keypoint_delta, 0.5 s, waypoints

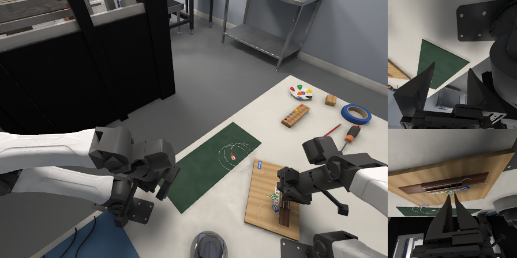R 290 596 222, -44 88 15, -30 1 -95, 10. L -120 563 233, 24 93 27, -84 6 54, 75. Camera 642, 0 76 65, 100 0 0

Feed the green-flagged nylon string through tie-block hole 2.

R529521490465475514464475515 L500500500
